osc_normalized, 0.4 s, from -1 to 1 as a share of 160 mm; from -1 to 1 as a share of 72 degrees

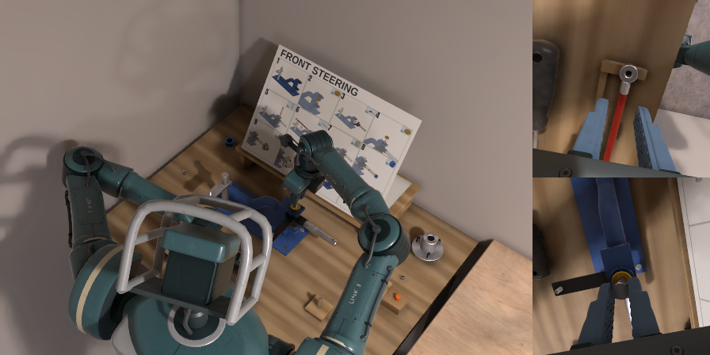R 546 42 164, 4 17 -98, 98 -20 0, 16. L 312 148 51, 1 -1 -100, -98 21 -1, 28. Base. Camera -497 -378 1533, 59 28 -76, 46 -89 2

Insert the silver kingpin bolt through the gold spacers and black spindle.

[0.000, 0.000, -0.114, 0.000, 0.000, 0.000, 0.99, 0.000, 0.000, 0.000, 0.000, 0.000, 0.000, 0.49, 0.000, 0.000, 0.000]
